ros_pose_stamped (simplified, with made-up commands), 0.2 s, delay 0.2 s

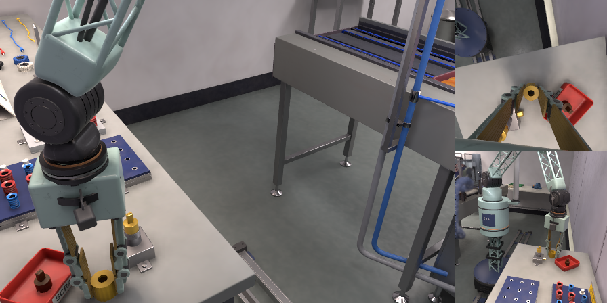R 552 612 33, 0 0 -100, 33 94 0, 39. Camera 37 687 601, 71 -45 -54, -54 -84 1
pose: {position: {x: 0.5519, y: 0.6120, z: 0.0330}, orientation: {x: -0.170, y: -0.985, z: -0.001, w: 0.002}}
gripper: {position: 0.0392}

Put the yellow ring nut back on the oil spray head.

pose: {position: {x: 0.5519, y: 0.6120, z: 0.0490}, orientation: {x: -0.161, y: -0.987, z: -0.001, w: 0.002}}
gripper: {position: 0.0294}
